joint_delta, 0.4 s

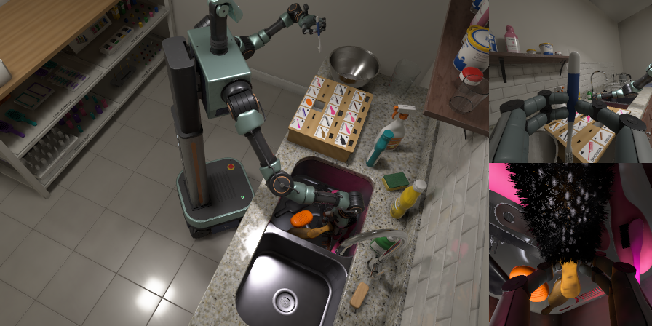R joints 11 51 59 46 -95 62, 357 -628 751, -25 2 -97, 7 -100 -4, 27, tips 0 -23 146, 12 22 147, -12 20 147. L joints 38 19 83 119 -83 18, 578 133 1206, 5 -97 23, -97 -10 -21, 7, tips 0 14 129, 12 -10 130, -12 -9 130. Torso joints 687. Base. Camera -247 -1060 2193, 21 51 -84, 94 -33 4

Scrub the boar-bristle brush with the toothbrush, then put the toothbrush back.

R500500500500500500498t500499500i500500499m500492500 L500500500500500500493t500485488i500510495m500510495 B500500500
